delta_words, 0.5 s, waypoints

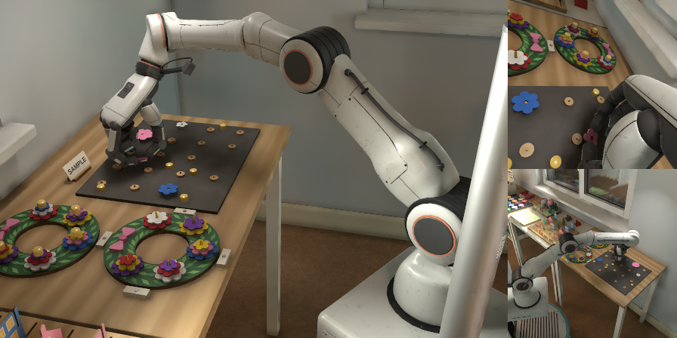R -266 654 1127, 12 99 -5, -79 7 -61, 10, tips 24 43 155, 25 86 157, 9 62 98, -14 58 87, -30 57 79. Base. Camera 683, -1 52 86, 100 2 0

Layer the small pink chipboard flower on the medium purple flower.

R right 31 up 29 near 49 tipaway 4 cw 5 close 3t500502499i500498500m500500500r500500500l501500500 B500500500
